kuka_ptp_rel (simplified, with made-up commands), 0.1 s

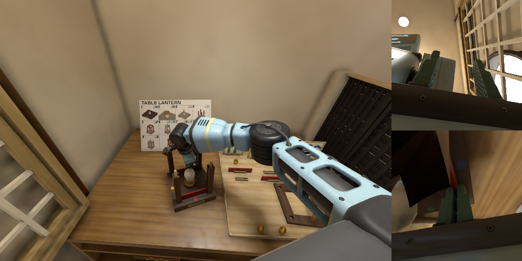R joints 91 14 -103 61 81 -82 -41, 562 -150 916, 3 -20 -98, 100 2 2, 4. L joints -45 -2 2 117 2 88 6, 118 266 1051, 48 5 88, 4 100 -7, 52. Torso joints 512. Base. Camera 104 -27 1455, 78 -25 -57, -30 -95 0

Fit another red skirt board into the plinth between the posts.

R: PTP_REL {A1 -0.03, A2 -0.02, A3 -0.02, A4 -0.06, A5 -0.02, A6 0.00, A7 -0.04}
R: GRIP(15.9)
